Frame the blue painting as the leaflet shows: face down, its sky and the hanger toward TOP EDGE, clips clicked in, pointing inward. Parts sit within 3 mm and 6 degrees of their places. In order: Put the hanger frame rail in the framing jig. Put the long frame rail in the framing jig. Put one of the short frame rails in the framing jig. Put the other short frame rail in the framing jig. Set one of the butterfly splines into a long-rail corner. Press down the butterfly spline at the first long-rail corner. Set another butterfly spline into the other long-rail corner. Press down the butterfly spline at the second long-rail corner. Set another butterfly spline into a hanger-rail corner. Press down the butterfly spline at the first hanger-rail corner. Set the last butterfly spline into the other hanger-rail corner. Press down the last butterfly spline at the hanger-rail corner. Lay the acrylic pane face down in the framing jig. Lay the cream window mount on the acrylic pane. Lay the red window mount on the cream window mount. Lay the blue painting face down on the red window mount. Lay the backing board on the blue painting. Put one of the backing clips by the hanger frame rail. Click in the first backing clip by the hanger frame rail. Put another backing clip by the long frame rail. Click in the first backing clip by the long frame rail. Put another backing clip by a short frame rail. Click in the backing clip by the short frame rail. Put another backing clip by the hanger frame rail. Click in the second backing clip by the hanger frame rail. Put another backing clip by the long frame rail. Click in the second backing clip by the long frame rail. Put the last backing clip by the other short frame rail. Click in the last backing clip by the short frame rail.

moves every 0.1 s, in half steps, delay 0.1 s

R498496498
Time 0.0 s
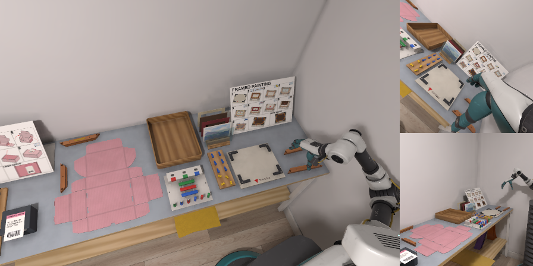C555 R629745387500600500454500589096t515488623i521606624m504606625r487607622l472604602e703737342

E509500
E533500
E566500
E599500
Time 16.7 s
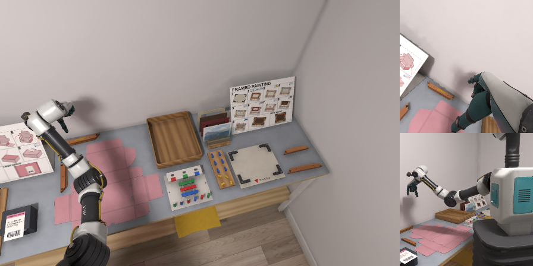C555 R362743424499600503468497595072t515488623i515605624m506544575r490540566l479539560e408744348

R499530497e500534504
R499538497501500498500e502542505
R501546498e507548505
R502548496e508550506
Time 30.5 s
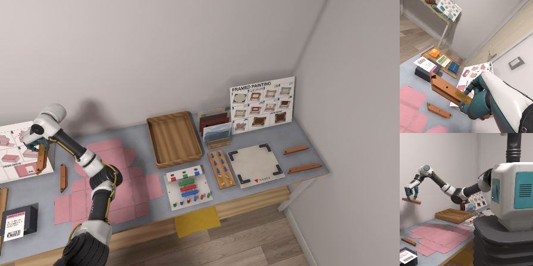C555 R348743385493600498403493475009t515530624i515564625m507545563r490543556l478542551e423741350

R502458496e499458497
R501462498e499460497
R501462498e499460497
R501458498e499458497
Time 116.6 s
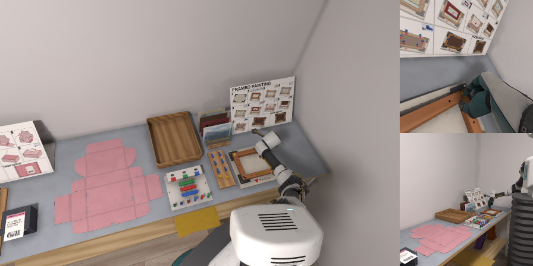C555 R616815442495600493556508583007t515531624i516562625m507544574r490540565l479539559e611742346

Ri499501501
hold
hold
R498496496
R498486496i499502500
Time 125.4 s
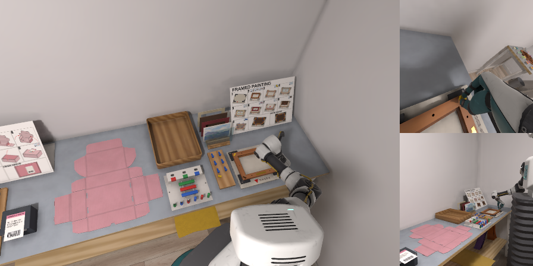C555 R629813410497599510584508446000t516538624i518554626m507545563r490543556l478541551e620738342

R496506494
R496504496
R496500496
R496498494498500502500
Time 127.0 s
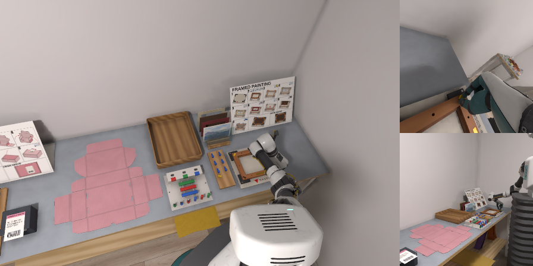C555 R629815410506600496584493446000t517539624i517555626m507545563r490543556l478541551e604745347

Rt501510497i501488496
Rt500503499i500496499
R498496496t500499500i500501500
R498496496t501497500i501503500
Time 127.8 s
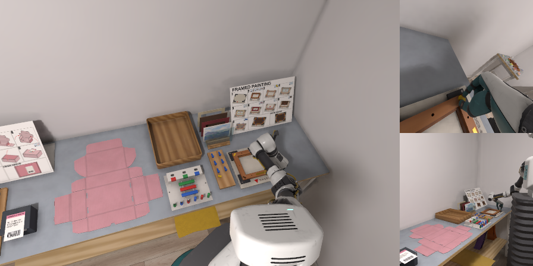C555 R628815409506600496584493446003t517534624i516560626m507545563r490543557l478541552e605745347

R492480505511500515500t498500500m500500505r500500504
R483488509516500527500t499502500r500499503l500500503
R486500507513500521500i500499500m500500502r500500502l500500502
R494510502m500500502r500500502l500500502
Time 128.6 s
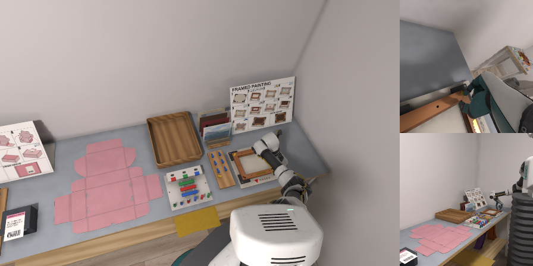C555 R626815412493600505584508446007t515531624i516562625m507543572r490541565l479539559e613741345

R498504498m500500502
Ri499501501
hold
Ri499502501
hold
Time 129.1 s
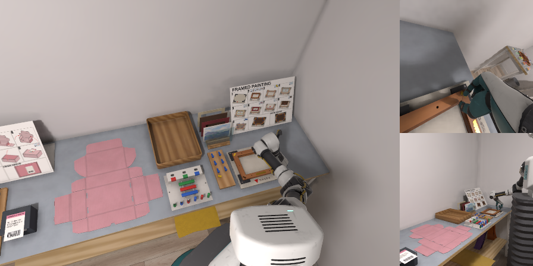C555 R626815412494600505584508446006t515531624i515561625m507543574r490540566l479539560e613741345

R496496498
R496488496i499503501
R498476498
R492466497500496500500i500500499
R461472489500472500500i500499499
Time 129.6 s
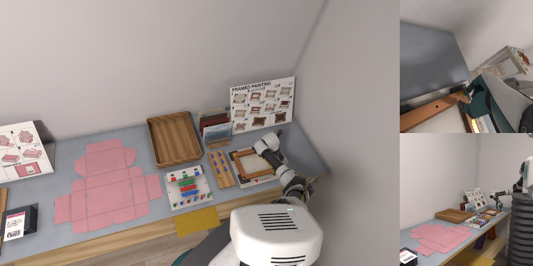C555 R626814411493600505583509446007t515531624i515563626m507543574r490540566l479539560e615740345

R425482483500444498500
R405492480502430496500
R403496482502428496500
R403498484502428496500
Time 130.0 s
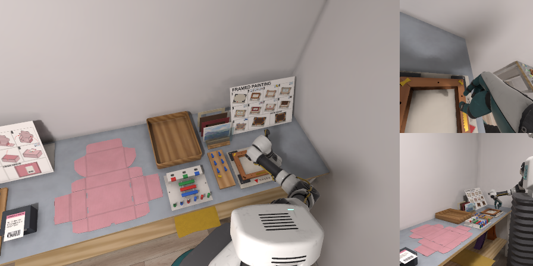C555 R615809409493600503596508471007t515531624i515562625m507543574r490540566l479539560e619742338

R401498484502428496500
R401498482502428496500
R401500482502428496500
R403500482502428496500
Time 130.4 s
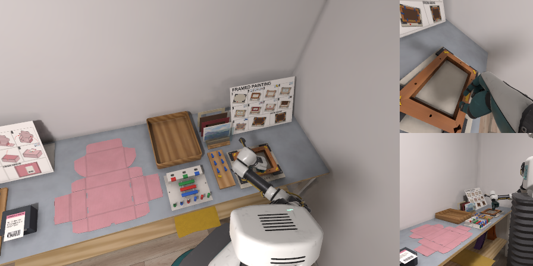C555 R591809405495600501595504532007t515531624i515562625m507543574r490540566l479539560e611753326

R401498482502428496500
R403498482502428496500
R403500482502426496500
R403500480502428496500
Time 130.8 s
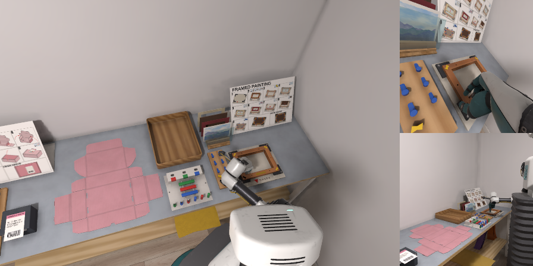C555 R570809401498600500565501576007t515531624i515562625m507543574r490540566l479539560e601762315

R407500482502430498500
R425502487502444498500
R448506491502462500500
R472510494500480500500
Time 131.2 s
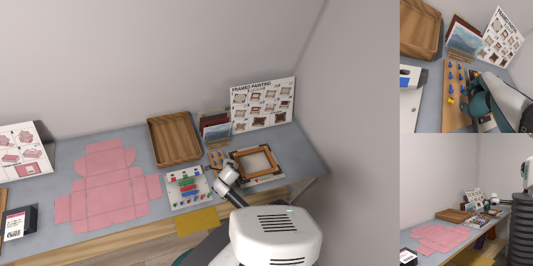C555 R551809397501600502520498598007t515531624i515562625m507543574r490540566l479539560e592766306

R490512495
R498506498
R500502500500500502500
hold
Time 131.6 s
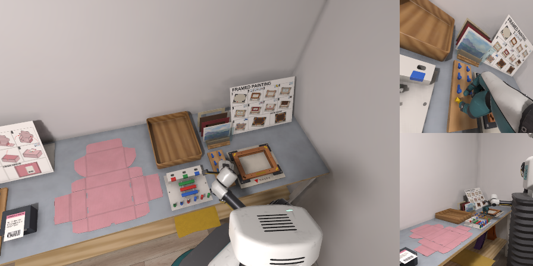C555 R548812397501600502511498599007t515531624i515562625m507543574r490540566l479539560e590766305

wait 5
R498498500
hold
hold
hold
R500512500
R500526500500502498500
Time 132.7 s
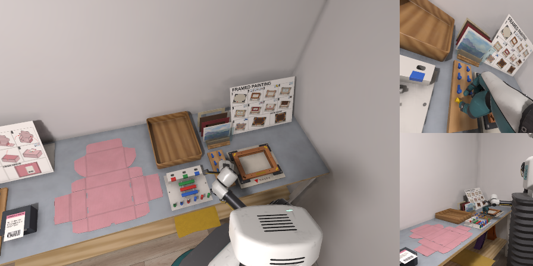C555 R548812397500600502511498599007t515531624i515562625m507543574r490540566l479539560e591766305

R500526500
R498520500
R498510500
hold
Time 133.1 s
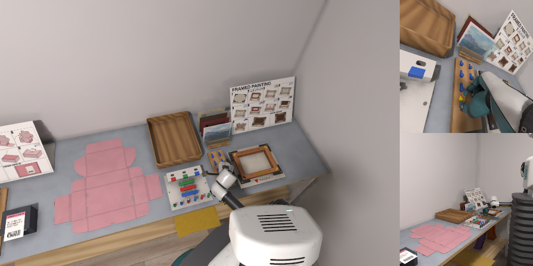C555 R548817397501600501512498599007t515531624i515562625m507543574r490540566l479539560e590766305

hold
hold
R498498500502500502500t500504500i501496500
hold
Rt500504500i501496500
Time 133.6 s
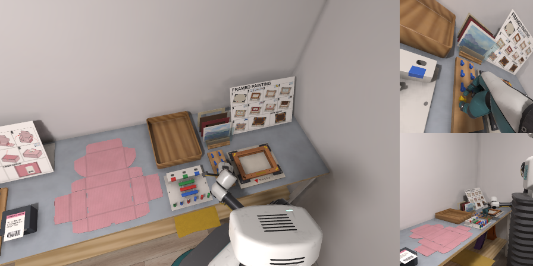C555 R548818397500600502512498599005t515533624i516561625m507543574r490540566l479539560e590766304

R498498498500502500500t500504500i500496500
Ri500496500
Rt500504500i500496500
Rt500504500
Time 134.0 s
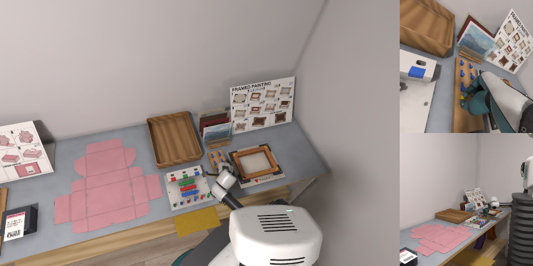C555 R548818397500600502513498599000t515537624i516557626m507543574r490540566l479539560e590766304

Rt500504499i501496499m500500499
R498492500t501509496i502490496m500500497r500500498l500500498
R504482500t501513495i502486494r500500497l501500497
R526464498506510500500m500500497
R553454493512520501500t501514495m500500497r500500497l501501497
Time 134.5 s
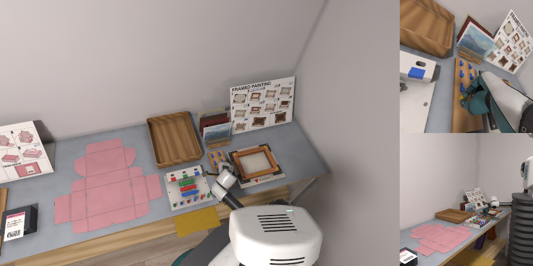C555 R548817397500600502513498599000t515538624i517555625m507543573r490540565l479539559e590766304

R575468491516530501500m500500497r500500497
R591486490520536501500m500500497l500500498
R597494488520538501500m500500497r500500497l500500498
R595496490520536501500
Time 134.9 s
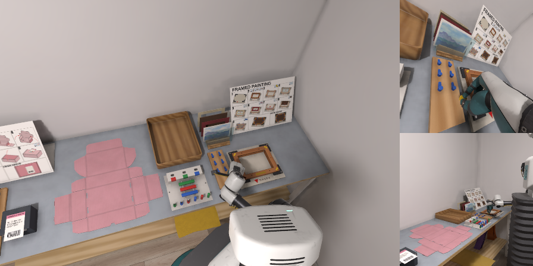C555 R564810396500599514533487593000t515538624i516554625m507544569r490540561l479540555e604762301

R573504493516528501500m500500497r500501497l500501498
R546512497510520501500
R520512499t502513495m500500497l500501498
R504510500502504498500
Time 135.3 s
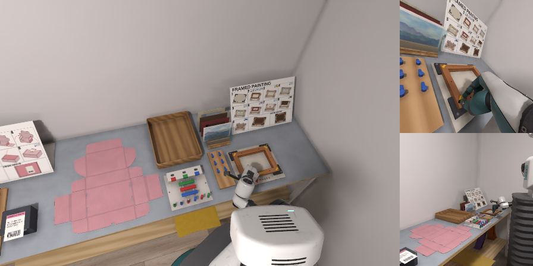C555 R581811395503597525553477582000t515538624i516554625m507544566r490541558l479540553e615757300

R496506498m500501498r500501499l500501499
R496502500
R498500500
Rt502513496r499501499
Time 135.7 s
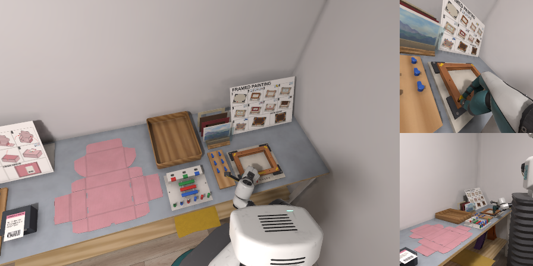C555 R582813395504597526554476581000t515539624i516555625m507545563r490541557l478541551e614757299

hold
hold
R496502502498498500500
R496506502
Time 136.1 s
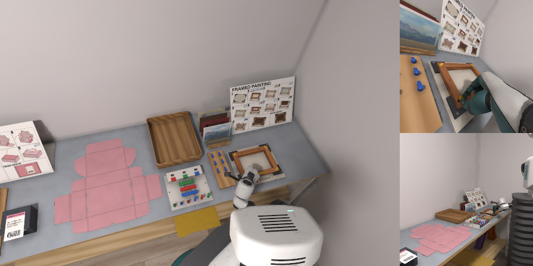C555 R582813395504597526554476581000t515539624i516555625m507545563r490542556l478541551e614757299

R496506502
R496504500
R500502498
R502502498498500498500
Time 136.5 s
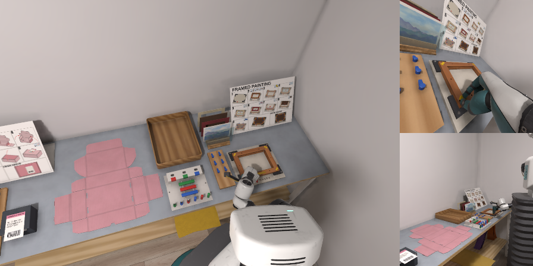C555 R581815395503597525553477581000t515539624i516555625m507545563r490542556l478541551e613758299

R498500498495502492500
R494500500491502485500
R492502499493502490500
R494502500492502497500
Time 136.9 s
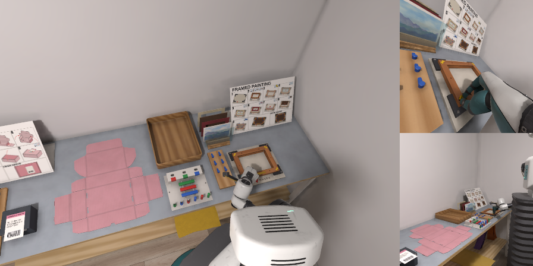C555 R582815395509597522553477582000t515539624i516555625m507545563r490542556l478541551e611759300

R500500502484500507500
R501500508475500512500
R501500508481500509500
R500500504
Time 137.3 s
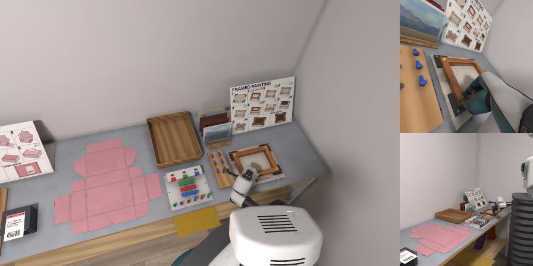C555 R581815395507599513553485583000t515540624i516556625m507545563r490542556l478541551e612758304

hold
hold
hold
Rt501506498i501493498
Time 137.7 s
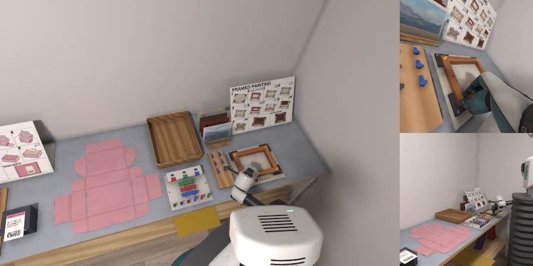C555 R582815395504600507554492584000t515540624i516556625m507545563r490542556l478541551e613757306

R498498500t501500500i500499500
Rt500498500i500502500
Rt500496500i500504500
R498496500t500495500i499504499
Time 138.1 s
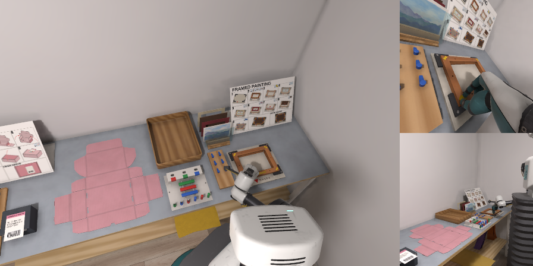C555 R582815396504600507554491584000t515538624i516557626m507545563r490542556l478541551e613757306

R498494500
R498486500t500496500m500500501r500500501l500500501
R496480498498500502500i500501500m500500502r500500503
R493482492483500511500t500498500i500501500m500499507r500499503l501498505
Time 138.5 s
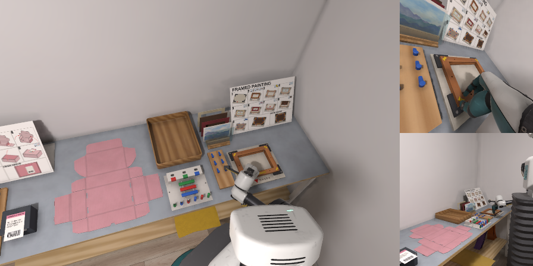C555 R582814395504600507554492584005t515533624i516561625m507545563r490542557l478541552e614757306

R489490485471500516500i500501501m500499505r500498507l500499503
R489502487477498513500m500498505r500499505l501497504
R494512494m499499504l501498503
R498514498r500500502l501499503
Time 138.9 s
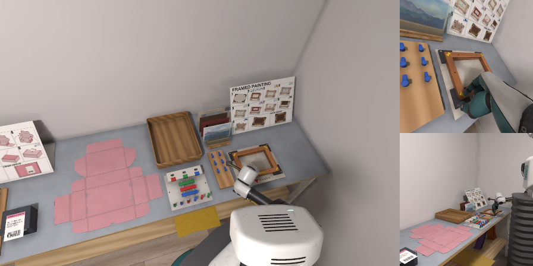C555 R580813393495600493553509584006t515532624i516562626m507543570r490540563l478539556e619753311

R496510500r500500502
R496506500m500501502
R498508500r500500501l500501501
Ri499501500m500501502r500500501
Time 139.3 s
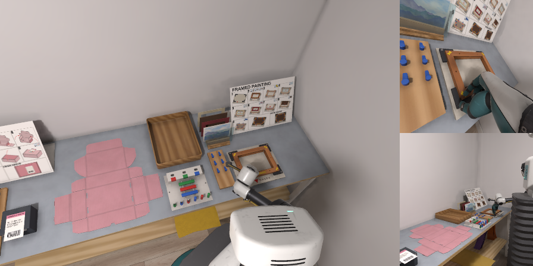C555 R580815393495600493553508584005t515532624i516561625m506543573r490540565l479539558e618754311

Ri499502500
Ri499503500
hold
R498504496i499504501
R498496496i499504501
R498488498i499504501
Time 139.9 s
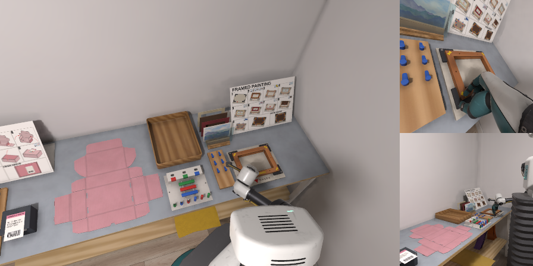C555 R580815393495600493553509584006t515532624i515561625m506544574r490540566l478539559e618754311

R498476500
R496462500i500500501
R488436503502498498500i500499500
R476412506504496496500
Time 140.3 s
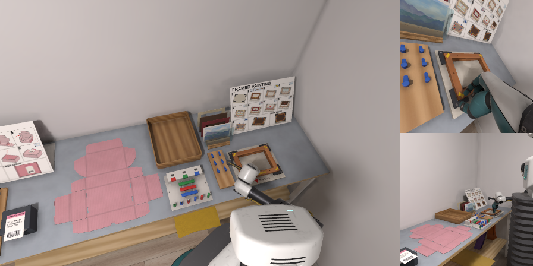C555 R580809392495600493553509584007t515532624i515564626m506544574r490540566l478539559e621752313

R461404510508494495500
R449406515512490493500
R443410516512490493500
R445412516510490493500
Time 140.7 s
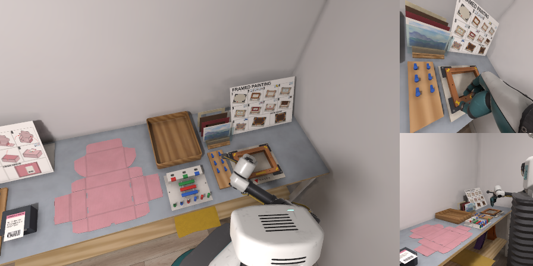C555 R571789395500600500548500588006t515532624i515563625m506544574r490540566l478539559e619752317

R457432511508492495500
R471456508506494496500
R486478503
hold
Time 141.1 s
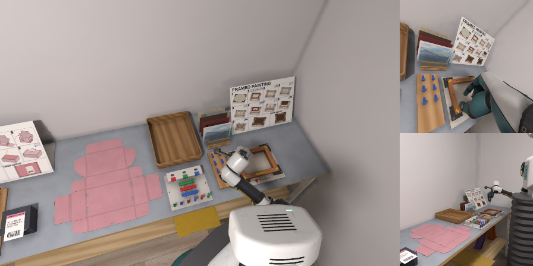C555 R564776398503600506544493590006t515532624i515563625m506544574r490540566l478539559e606759320

hold
hold
hold
R496498500 B499498502
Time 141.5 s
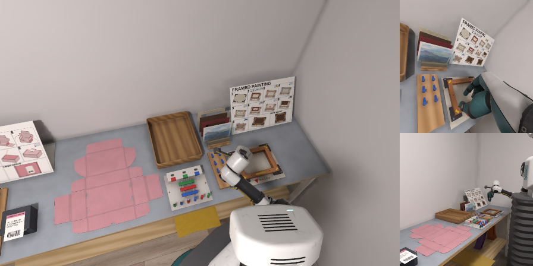C555 R564776398503600506543493590006t515532624i515563625m506544574r490540566l478539559e605759320

B496495505
B493491509
B491486513
B489483516
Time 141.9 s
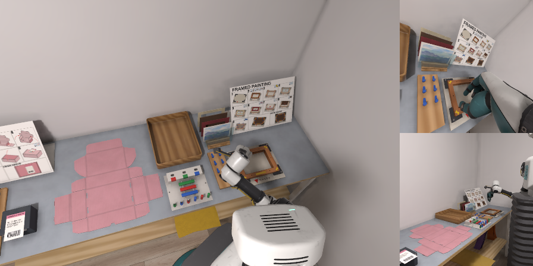C555 R563776399503600506542493590006t515532624i515563625m506544574r490540566l478539559e607759321

B486479519
B484476522
B482474525
B481471528
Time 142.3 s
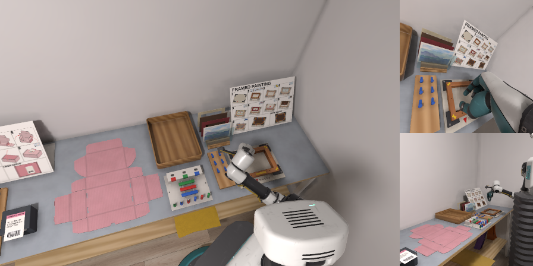C555 R567776402502600506537493593006t515532624i515563625m506544574r490540566l478539559e614759327

B479468530
B478466532
B477465533
B476464534
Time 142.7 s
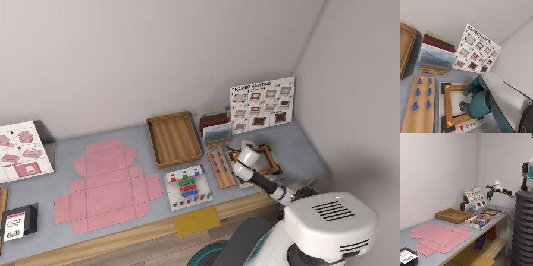C555 R571776407502600506527493596006t515532624i515563625m506544574r490540566l478539559e624759336

B476463535
B476464534
B476463534
B476464534
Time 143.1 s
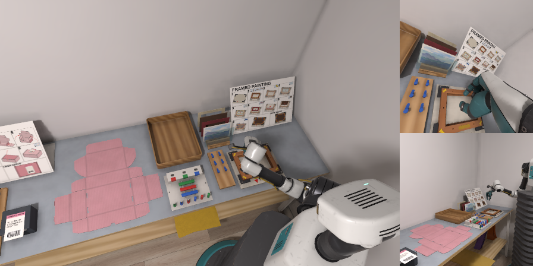C555 R575776412501600506518493598006t515532624i515563625m506544574r490540566l478539559e635759347

B477465533
B478467532
B479468530
B481471527
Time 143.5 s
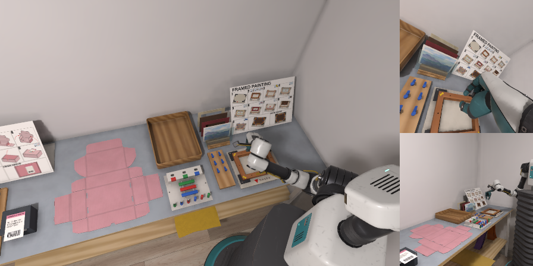C555 R578776417500600507508493599006t515532624i515563625m506544574r490540566l478539559e645759360

B483473525
B484476523
B486480519
B488483516
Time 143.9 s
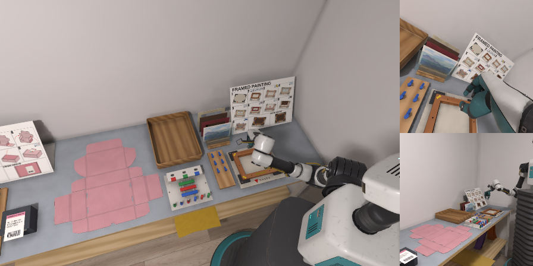C555 R581776422500600506500494600006t515532624i515563625m506544574r490540566l478539559e651759370

B491487513
B494491509
B496495505
R495498497501500498500
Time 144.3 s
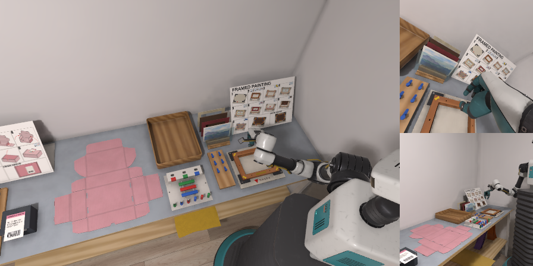C555 R582776425499600506496494600006t515532624i515563625m506544574r490540566l478539559e654759375

hold
hold
hold
hold
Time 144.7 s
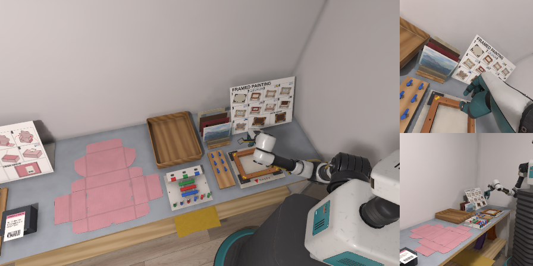C555 R581776424500600507496493600006t515532624i515563625m506544574r490540566l478539559e654759375

R498500499
R499510497e502508504
R498524496e504524505
R498540496e504538505
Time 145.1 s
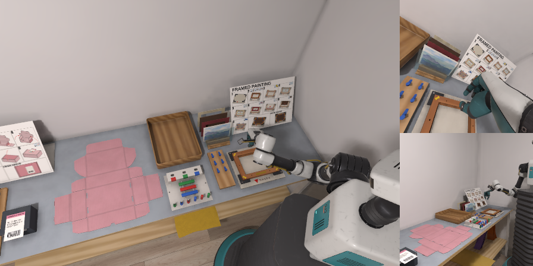C555 R582778425500600507496493600006t515532624i515563625m506544574r490540566l478539559e654760375

R498550499e505542503
R498546499e506540506
R498538499e505538508
R499536497e504538509
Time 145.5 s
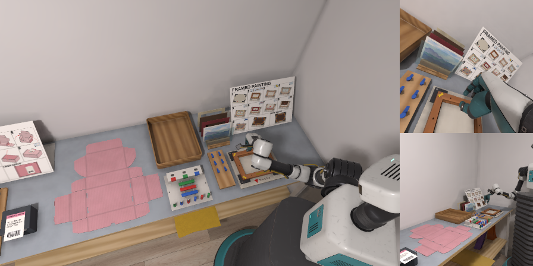C555 R581789425500600507496493600006t515532624i515563625m506544574r490540566l478539559e655769374

R498534496e503538511
R497526498e501536517
Re501518517
hold
